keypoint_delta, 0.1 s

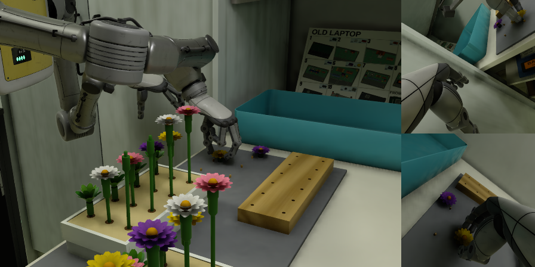R 45 421 1042, 0 100 0, 83 0 -55, 35, tips 14 24 134, 26 75 135, 7 75 136, -11 44 66. L -123 389 1270, 18 92 34, -98 21 -4, 104, tips 9 10 133, 25 -112 135, 6 -113 135, -11 -113 131. Base. Camera 459, 0 34 94, 100 1 0

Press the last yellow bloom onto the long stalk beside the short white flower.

R500499500513500491488500508t501508499i500496499m499496499r500500498 L500500500500500500500500500 B500500500
